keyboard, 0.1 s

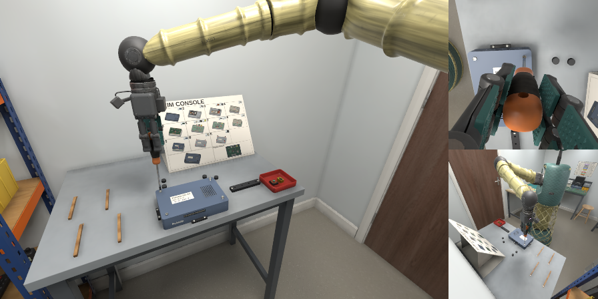R -205 250 550, 2 100 -1, -9 1 100, 30. Base. Camera 472, 0 44 90, 100 -1 0

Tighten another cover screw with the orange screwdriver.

> a1 w1 q11 x8
